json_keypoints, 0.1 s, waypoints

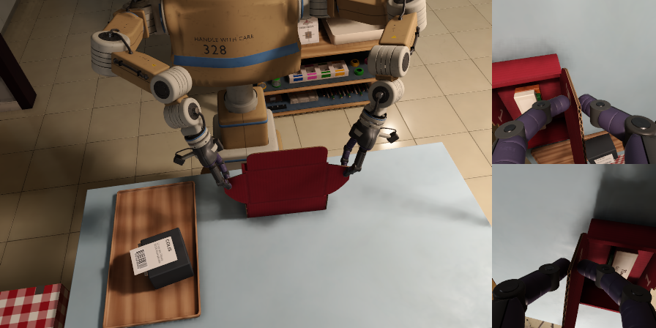R 520 -59 185, 20 34 -92, -98 0 -21, 5, tips 0 -10 146, 0 11 147. L 519 260 185, 19 -34 -92, 98 0 21, 7, tips 0 12 146, 0 -12 147. Base. Camera 1204 0 1054, -65 0 -76, 8 99 -7
{"right": {"points": [496.6, -99.5, 295.7, 532.4, -58.7, 188.0, 508.1, -58.7, 182.8], "thumb": [0.0, -10.5, 146.2], "index": [0.0, 10.9, 146.7]}, "left": {"points": [495.9, 300.9, 295.3, 532.2, 259.6, 187.8, 506.1, 259.7, 182.3], "thumb": [0.0, 11.5, 145.8], "index": [0.0, -11.8, 146.6]}, "base": [0.0, 0.0, 0.000]}

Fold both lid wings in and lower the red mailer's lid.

{"right": {"points": [496.6, -100.1, 295.5, 530.6, -58.7, 187.6, 510.1, -58.6, 183.2], "thumb": [0.0, -5.5, 146.2], "index": [0.0, 5.9, 146.7]}, "left": {"points": [496.5, 301.0, 295.9, 530.1, 260.5, 187.6, 509.6, 260.6, 183.2], "thumb": [0.0, 7.7, 145.9], "index": [0.0, -6.8, 146.6]}}
